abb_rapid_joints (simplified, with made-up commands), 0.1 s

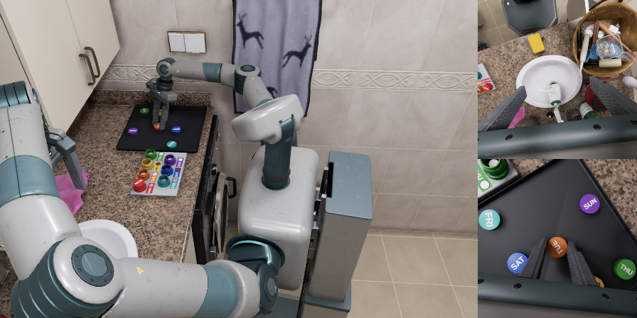R joints 83 70 -81 71 -77 80 -57, 638 -582 903, 18 29 -94, 84 -54 0, 40. L joints 153 35 -118 96 -41 99 -128, 476 216 1300, 0 0 -100, 0 100 0, 128. Torso joints 646. Base. Camera -9 654 1918, 17 -72 -67, -98 -22 -1
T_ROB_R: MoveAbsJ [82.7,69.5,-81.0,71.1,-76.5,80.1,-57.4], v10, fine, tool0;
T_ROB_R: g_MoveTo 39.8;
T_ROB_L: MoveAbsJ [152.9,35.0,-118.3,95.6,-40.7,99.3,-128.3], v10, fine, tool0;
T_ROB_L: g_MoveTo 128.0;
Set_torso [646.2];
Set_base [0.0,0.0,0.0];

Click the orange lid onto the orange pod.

T_ROB_R: MoveAbsJ [85.6,70.1,-79.8,74.1,-76.7,83.2,-54.0], v150, fine, tool0;
T_ROB_R: g_MoveTo 27.7;
T_ROB_L: MoveAbsJ [153.0,35.1,-118.3,95.7,-40.7,99.3,-128.3], v10, fine, tool0;
Set_base [0.1,0.1,0.0];
